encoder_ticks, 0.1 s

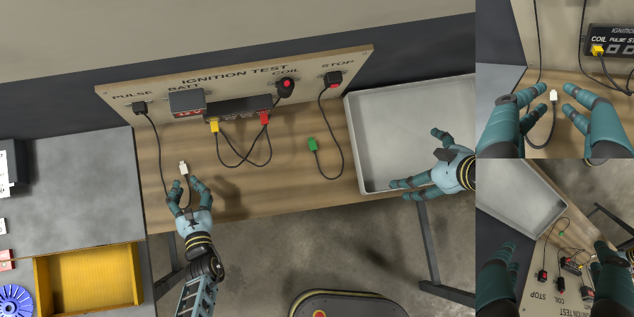R joints 95 3 -91 60 94 -71 -87, 579 84 322, 20 28 -94, -81 58 0, 112, tips 19 -66 131, 19 66 131, -19 66 131, -19 -66 131. L joints 43 71 -97 75 -51 -35 -116, 521 562 75, 87 29 -41, 32 -95 0, 23, tips 19 19 131, 19 -20 131, -19 -19 131, -19 19 131. Torso joints 860. Base. Camera 433 425 1317, 13 2 -99, 7 -100 -1
3125,2078,1012,2728,3112,1235,1056,112,19,-66,131,19,66,131,-19,66,131,-19,-66,131,2537,2857,946,2900,1469,1649,733,23,19,19,131,19,-20,131,-19,-19,131,-19,19,131,860,0,0,2048

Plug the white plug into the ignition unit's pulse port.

3125,2081,1012,2734,3112,1235,1059,112,19,-66,131,19,66,131,-19,66,131,-19,-66,131,2523,2792,930,2802,1435,1644,795,23,19,20,131,19,-19,131,-19,-19,131,-19,19,131,861,0,0,2048
